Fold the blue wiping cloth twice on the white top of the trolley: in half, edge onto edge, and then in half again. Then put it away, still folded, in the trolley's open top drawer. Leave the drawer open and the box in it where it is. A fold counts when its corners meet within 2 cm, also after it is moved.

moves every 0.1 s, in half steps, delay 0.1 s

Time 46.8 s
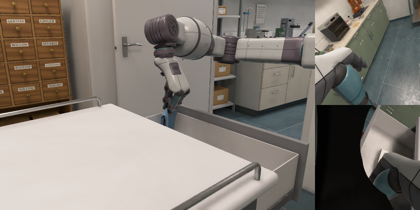C517 R509571462477591535549542424000t521545655i525565655m509556581e577530543 L644499319500600500521500598119t522514652i530370654m506370654e760466316

R513560485510486507500
R529542466
R535534456
R535534456
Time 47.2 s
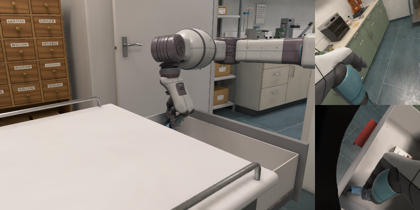C517 R511584460469586539554550433000t521545655i525565655m509556581e576531542 L644499319500600500521500598119t522514652i530370654m506370654e760466316

R531536458
R529536462
R526534468e492500495
R524530472
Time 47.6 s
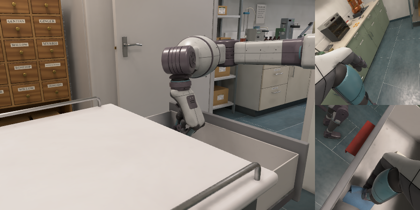C517 R518591451468586540554551433000t521545655i525565655m509556581e574533540 L644499319500600500521500598119t522514652i530370654m506370654e760466316

R520528475
R518524479
R511514489
R502504496
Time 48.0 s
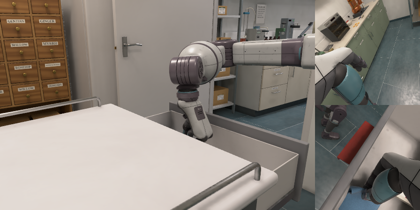C517 R523598445468586540554551433000t521545655i525565655m509556581e572533539 L644499319500600500521500598119t522514652i530370654m506370654e760466316

hold
hold
hold
Rt501508497i500496498m500499503
Rt501501498i499505500m500500507
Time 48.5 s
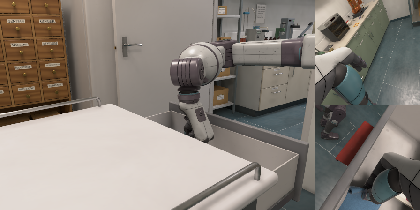C517 R523598445469586539554550433000t521545655i525565655m509555581e571533539 L644499319500600500521500598119t522514652i530370654m506370654e760467316

Rt500496498i498512500m500500507
Rt501496499i498515501m500500508
Ri498514500m500499506
Ri499503499
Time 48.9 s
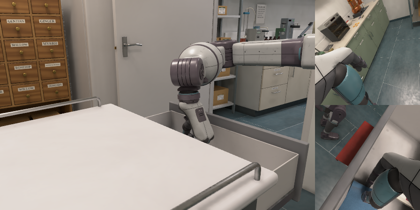C517 R523598445469586539554550433005t521541653i523576656m509555591e572533539 L644499319500600500521500598119t522514652i530370654m506370654e760467316

Ri500498499
hold
R502498500i500499500
R502496498
R502492496
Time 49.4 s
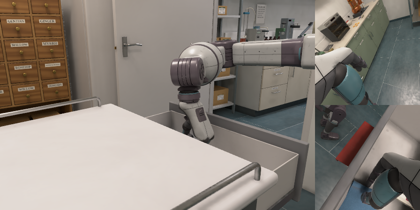C517 R523598445469586539554550433006t522540653i524577655m509554593e572533539 L644499319500600500521500598119t522514652i530370654m506370654e760467316

R504488494
R507472492
R505454492t500498500i500502500
R502428496
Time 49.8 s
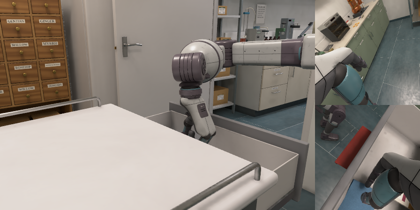C517 R524593443469586539554550433006t522539653i523577655m509554593e571533538 L644499319500600500521500598119t522514652i530370654m506370654e760467316

R500406500i500501500
R500394500t500496500i500504500e490480495
R500392500t500493500i499507500e483478487
R498392500t500490500i499510500e481480487
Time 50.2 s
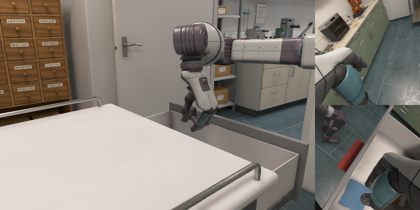C517 R524572443468587539554550432011t521536653i523580655m509554593e570530537 L644499319500600500521500598119t522514652i530370654m506370654e760467316

R498398500t500489500i498510500e479480484
R500420500t500492500i499508500e481482485
R498444500t500495500
R498472502
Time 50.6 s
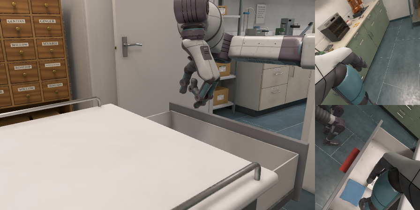C517 R524553443468587538554550432029t521524653i522592655m509554593e566527535 L644499319500600500521500598119t522514652i530370654m506370654e760467316

hold
R500500500
hold
R498498500500502500500
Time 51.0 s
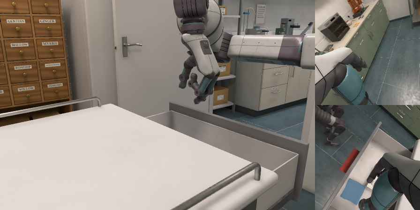C517 R524550443469587539554550433030t521523653i522593655m509554593e565526534 L644499319500600500521500598119t522514652i530370654m506370654e760467316

R491490507496512498500
R485482515490522497500
R480476521488528497500
R478474522488530497500
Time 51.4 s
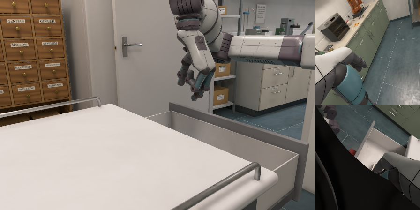C517 R522548445474589538547546425030t521523653i522593655m509554593e566526535 L644499319500600500521500598119t522514652i530370654m506370654e760467316

R478474522488532497500
R478474520488532497500
R478472520488532495500
R478472522488532495500e515498513
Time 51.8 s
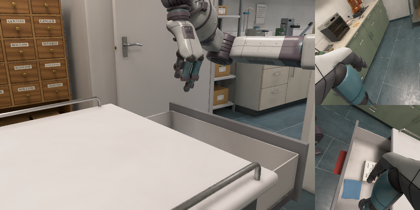C517 R518542450486593535528537412031t521523653i522593655m509554593e569528537 L644499319500600500521500598119t522514652i530370654m506370654e760467316

R478474522488532497500
R480474523490532497500
R480476521490530497500
R483480517490524497500
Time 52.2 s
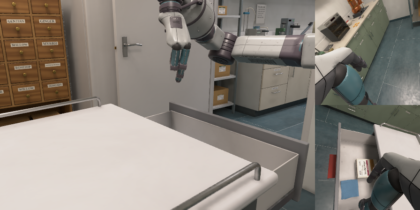C517 R514536454497596529507529405031t521523653i522593655m509554593e572528539 L644499319500600500521500598119t522514652i530370654m506370654e760466316

R491488511494514500500
hold
R500500500
hold
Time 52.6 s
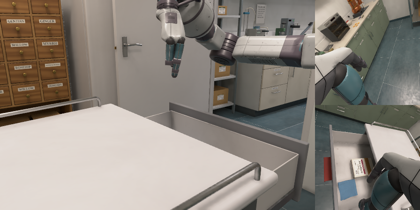C517 R512534456500597525498525403031t521523653i522593655m509554593e574528541 L644499319500600500521500598119t522514652i530370654m506370654e760466316

hold
hold
hold
hold
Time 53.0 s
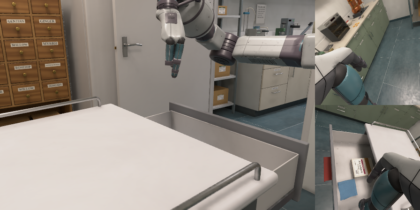C517 R512534456500597526498526403031t521523653i522593655m509554593e574528541 L644499319500600500521500598119t522514652i530370654m506370654e760466316

hold
hold
hold
hold
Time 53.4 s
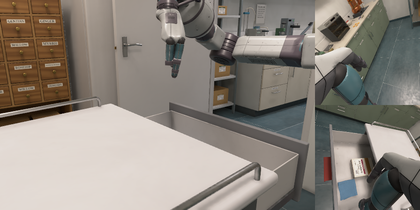C517 R512534456500597526498526403031t521523653i522593655m509554593e574528541 L644499319500600500521500598119t522514652i530370654m506370654e760466316

done
